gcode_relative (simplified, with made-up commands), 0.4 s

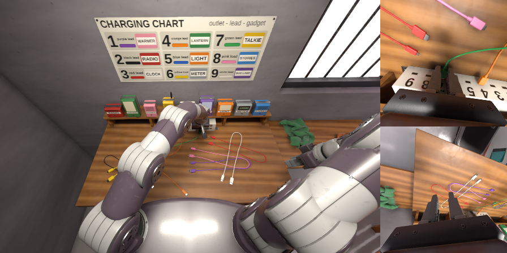R 297 -419 1027, 23 21 -95, -48 87 7, 26. L 578 -59 862, 22 -1 -98, -1 100 -1, 18. Base. Head 0 52. Camera 18 -3 1623, 61 0 -79, 0 -100 0

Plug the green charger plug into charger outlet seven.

T1 G91 G1 X-0.3 Y0.0 Z0.1
T2 G91 G1 X-0.4 Y-0.1 Z0.1 A0.2 B-0.3 C-0.1 S25.9
